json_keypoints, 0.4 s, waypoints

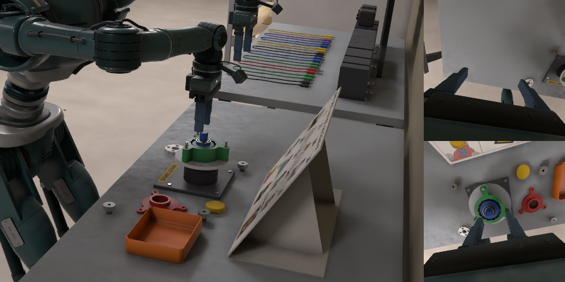R 446 -47 979, -1 -1 -100, 1 -100 1, 48. L 440 352 1061, 0 0 -100, 0 -100 0, 110. Base. Camera 841 -1533 1540, -22 90 -37, 96 27 8
{"right": {"points": [447.1, -45.8, 1098.8, 445.5, -12.7, 978.6, 446.4, -80.9, 979.1]}, "left": {"points": [440.4, 352.3, 1181.0, 440.5, 287.3, 1061.0, 440.2, 417.3, 1061.0]}, "base": [0.0, 0.0, 0.000]}

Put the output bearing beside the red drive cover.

{"right": {"points": [450.4, -35.4, 1097.9, 449.2, -1.7, 977.8, 450.1, -69.9, 978.0]}, "left": {"points": [440.3, 351.6, 1181.9, 440.5, 286.6, 1061.9, 440.3, 416.6, 1061.9]}, "base": [-0.2, 0.0, 0.000]}
